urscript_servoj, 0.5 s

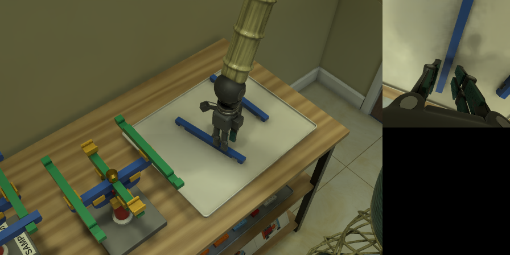R joints 126 13 16 120 -72 -22 88, 606 -166 68, 0 0 -100, -32 -95 0, 34. Torso joints 705. Base. Camera 420 650 1147, 22 -59 -78, -94 -34 0
servoj([2.1938, 0.2295, 0.2806, 2.0932, -1.2490, -0.3805, 1.5312])
rq_move(176)
set_torso([0.705])
set_base([0.000, 0.000, 0.0000])

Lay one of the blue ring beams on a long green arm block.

servoj([2.1817, 0.2168, 0.2712, 2.0863, -1.2530, -0.3623, 1.5304])
set_base([0.000, 0.000, -0.0003])
